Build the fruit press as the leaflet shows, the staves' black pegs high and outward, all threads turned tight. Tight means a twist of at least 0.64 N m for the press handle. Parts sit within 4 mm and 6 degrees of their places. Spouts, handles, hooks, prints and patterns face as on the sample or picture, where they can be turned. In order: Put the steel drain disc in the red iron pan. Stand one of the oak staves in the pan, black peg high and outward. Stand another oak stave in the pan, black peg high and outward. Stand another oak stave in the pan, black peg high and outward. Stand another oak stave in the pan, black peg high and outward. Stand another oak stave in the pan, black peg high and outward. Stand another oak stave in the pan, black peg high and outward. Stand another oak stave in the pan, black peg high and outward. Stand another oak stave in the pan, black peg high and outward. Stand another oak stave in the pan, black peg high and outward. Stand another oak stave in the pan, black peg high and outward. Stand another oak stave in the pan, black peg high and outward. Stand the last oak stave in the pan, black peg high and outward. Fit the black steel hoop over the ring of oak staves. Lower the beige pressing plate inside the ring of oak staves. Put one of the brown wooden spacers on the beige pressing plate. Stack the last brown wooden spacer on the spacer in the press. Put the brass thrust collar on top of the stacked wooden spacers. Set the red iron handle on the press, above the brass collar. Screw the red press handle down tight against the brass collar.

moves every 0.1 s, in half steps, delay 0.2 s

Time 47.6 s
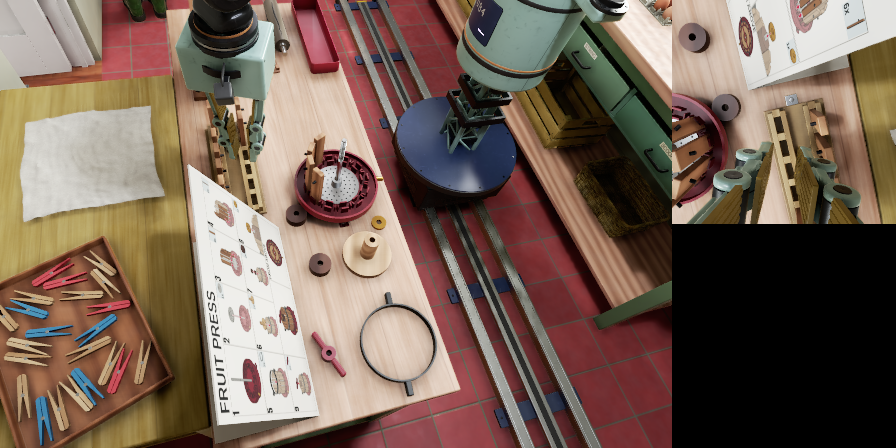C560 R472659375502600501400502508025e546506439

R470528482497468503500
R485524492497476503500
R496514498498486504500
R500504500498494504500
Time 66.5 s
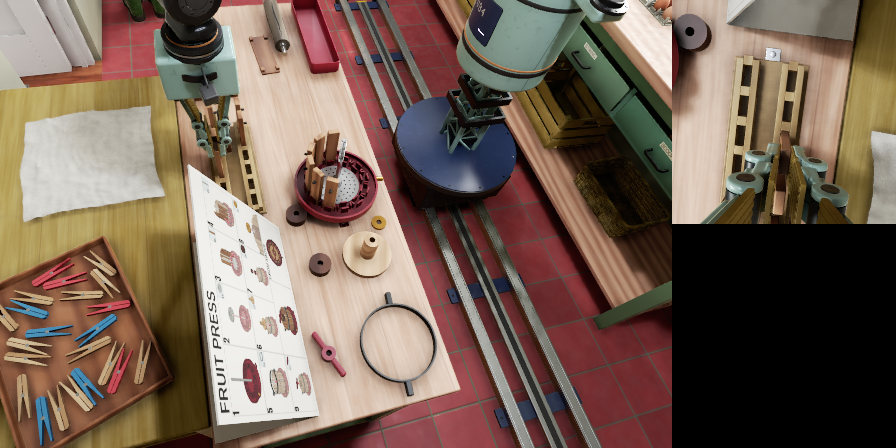C560 R458674390499600500403499477009e533516445

R565434455503538497500
R576444450501540499500
R583452449501540499500
R585450450500540497500
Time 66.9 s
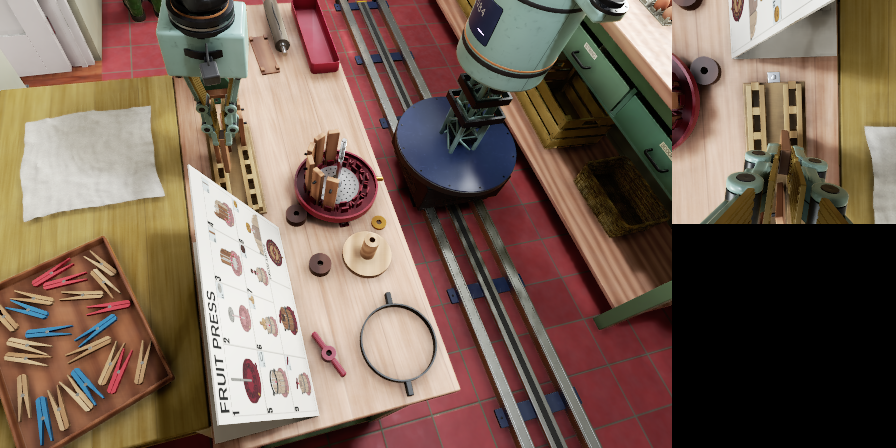C560 R465658384499600500400499496009e542505444

R584450456500540497500
R590450462499540496500
R591448466500538497500
R592450473500538497500
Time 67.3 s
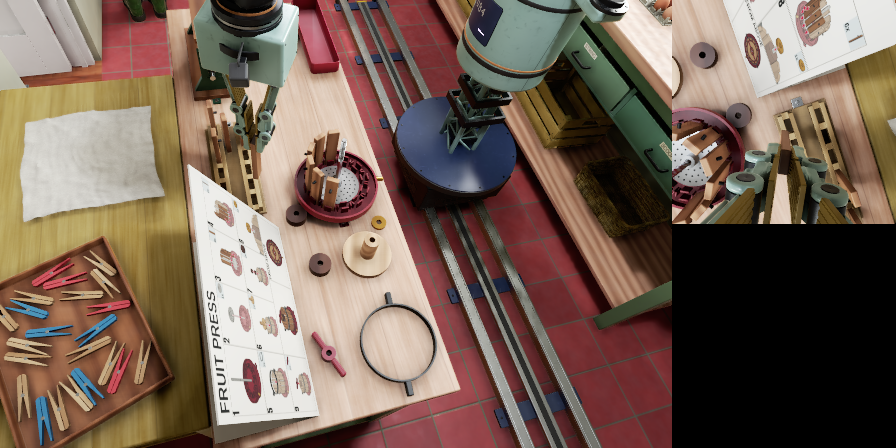C560 R483648374498600500403498525009e554495440

R594452485502540496500
R597454493500540494500
R600466501499540496500
R600488504500540497500
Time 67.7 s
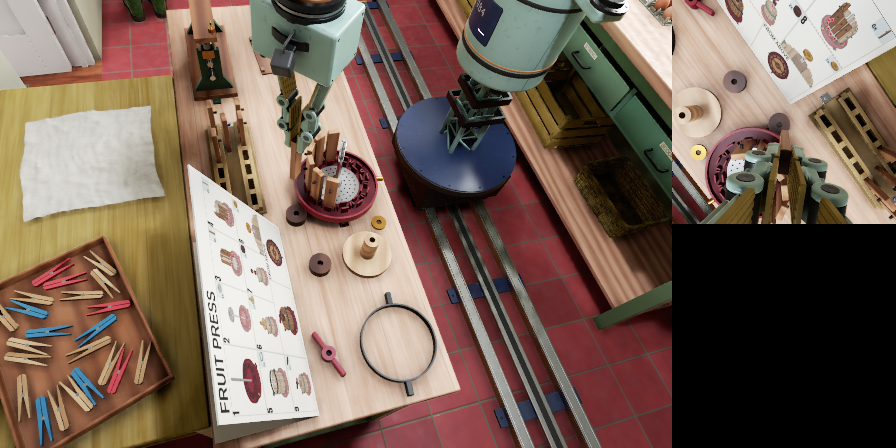C560 R502638368498600500414498552009e568484439

R583532503502540496500
R558572501502540496500
R530602500502540496500
R513606502500540497500
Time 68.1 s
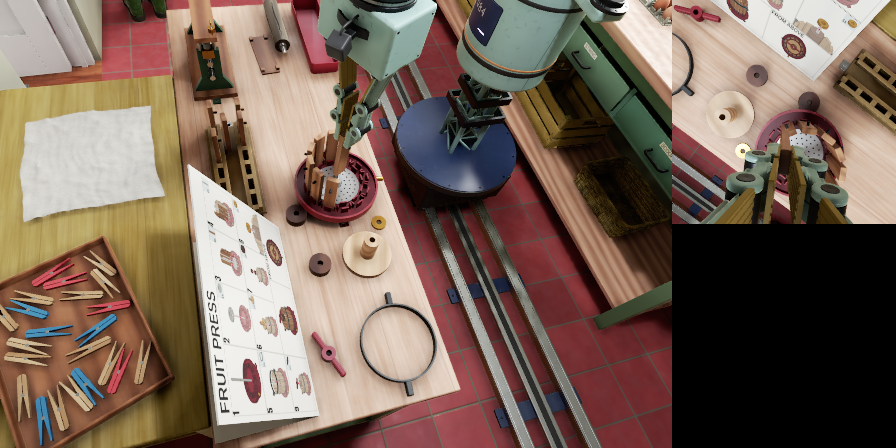C560 R522635368498600499433499574009e579475440

R501590501499538499500
R499572501497538500500
R500544500499532501500
R501528501499524501500
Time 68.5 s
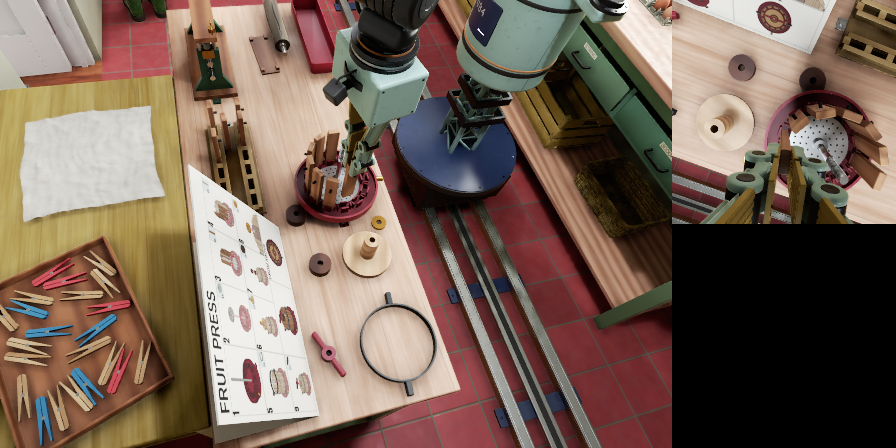C560 R526656369500600501457499590009e575485432

R501512501499512501500
R500504500499506501500
hold
hold
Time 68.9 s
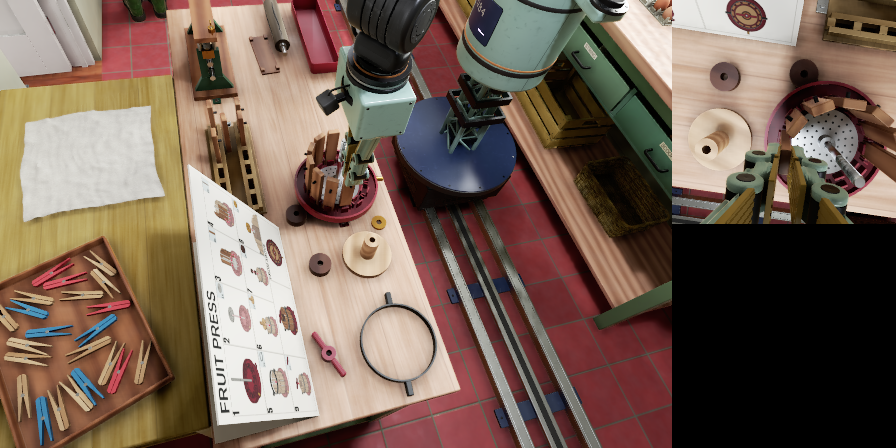C560 R526663369500600500474500597009e573489430

R500500500
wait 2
R501502501
R501506501
R501510501
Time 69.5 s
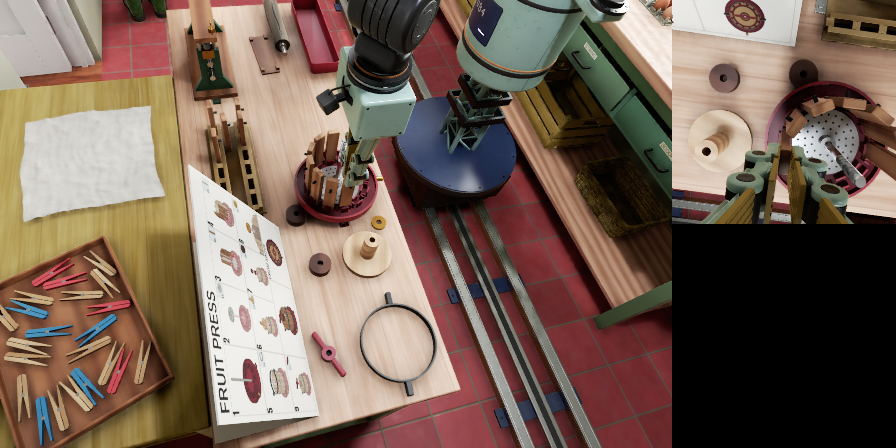C560 R526663369500600500475500597009e573489430

R500512500
R500512500
R500510500
R500510500
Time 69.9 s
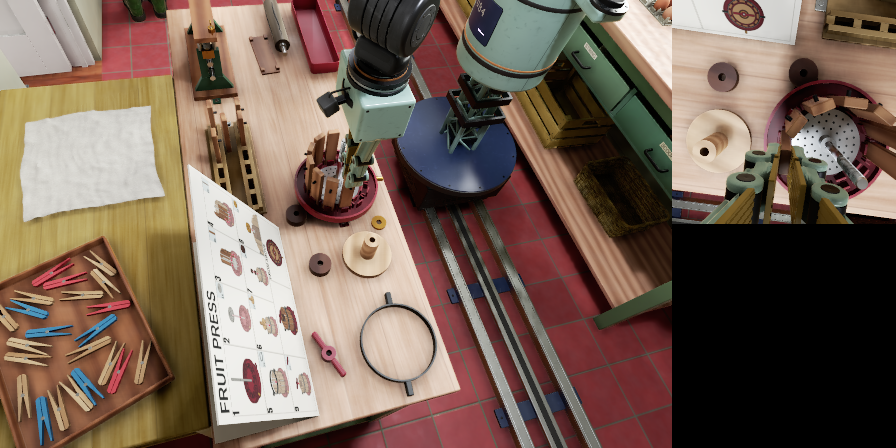C560 R526665369500600500475500597009e573490429

R500512500
R500512500
R500510500
R500506500
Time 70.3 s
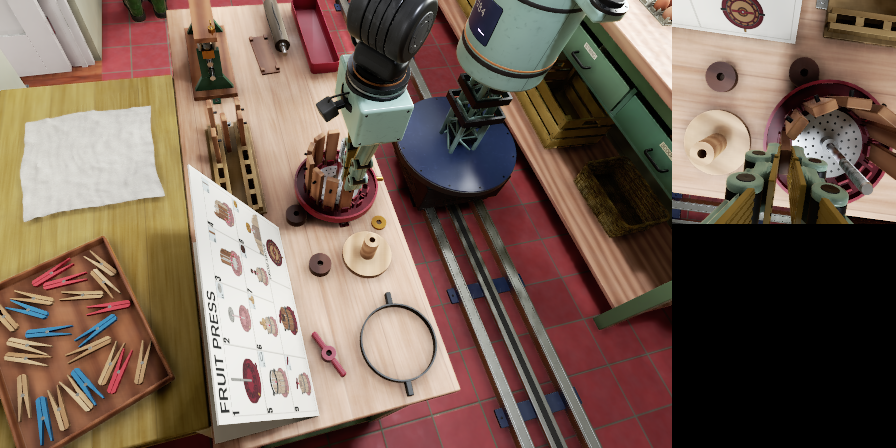C560 R526667369500600500475500597009e572491428

hold
hold
R500500500500500500515
hold
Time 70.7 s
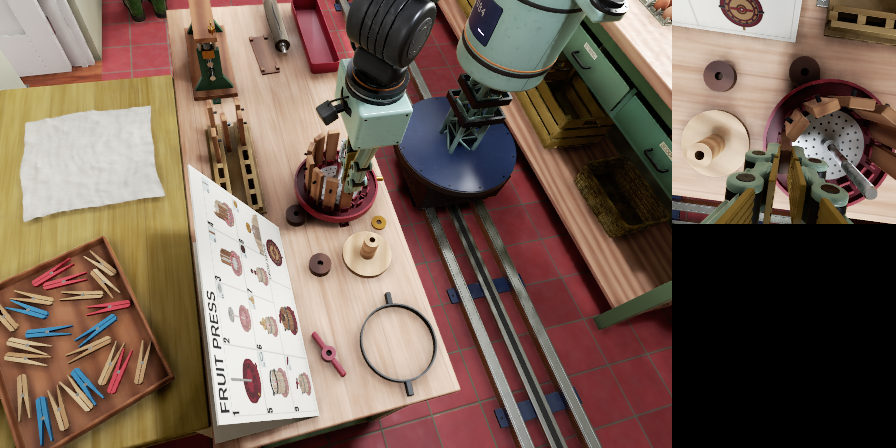C560 R526669369500600500475500597009e572492428

hold
hold
hold
hold
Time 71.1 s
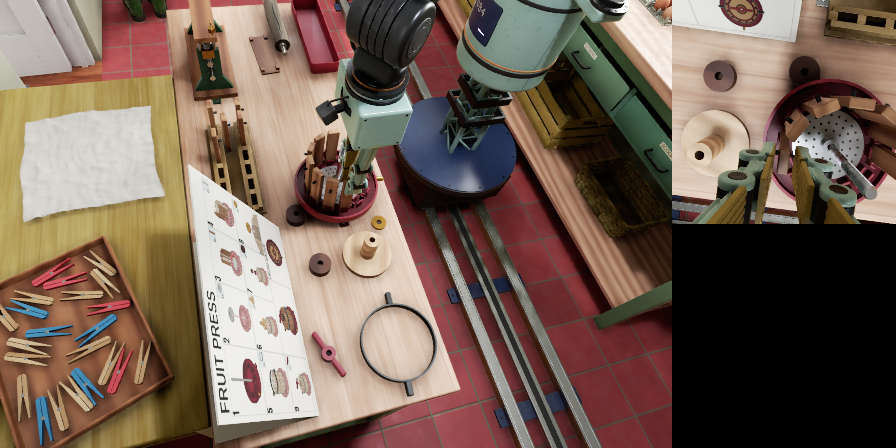C560 R526669369500600500475500597024e572492428

hold
R499472501500494500500
R494446503500486500500
R473426509500470500500
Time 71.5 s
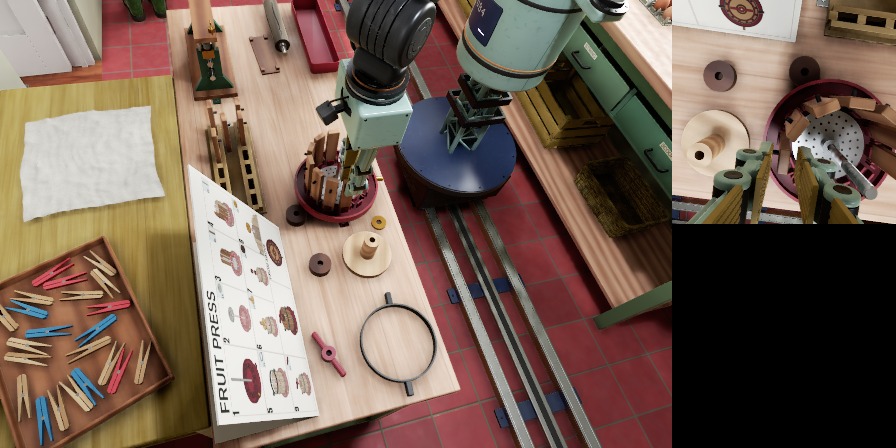C560 R526669369500600500475500597025e572492428

R444434513500456500500
R417460521501450499500
R404486528501448499500
R396508532501448499500
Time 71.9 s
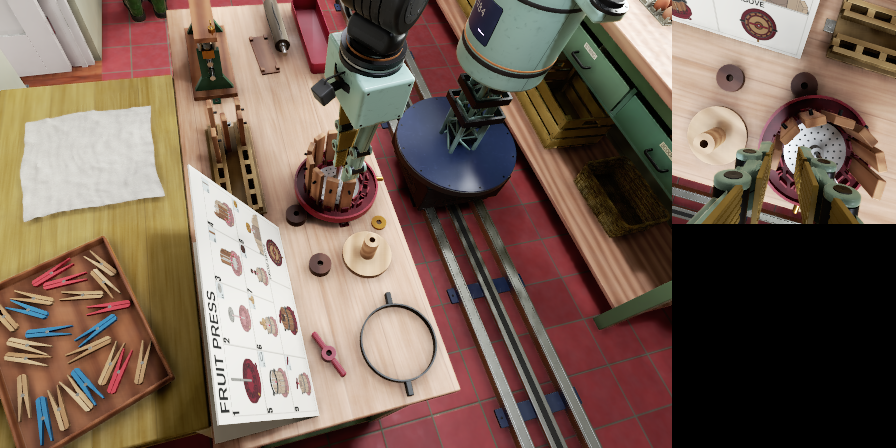C560 R521656370499600499457500590025e572485434

R398512539500448500500
R401512546500448503500
R402514553500448503500
R408512559500448503500
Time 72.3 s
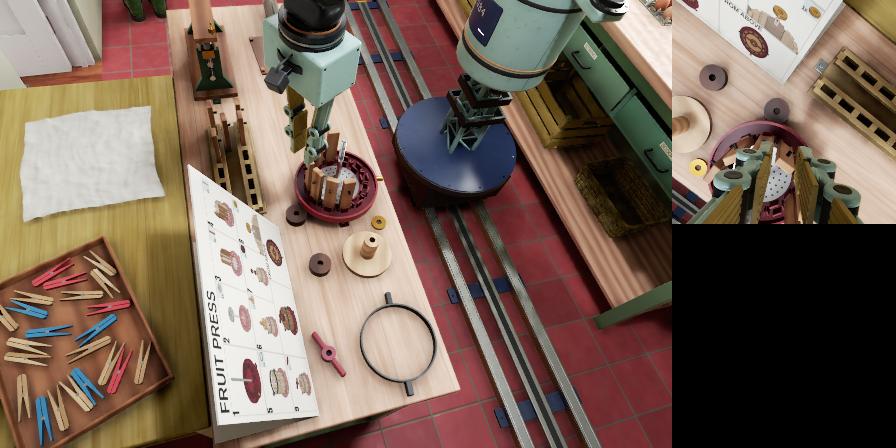C560 R500654377501600500426501568025e560490439

R412512564500448503500
R416512568500448503500
R419510571500448503500
R421510577500448503500
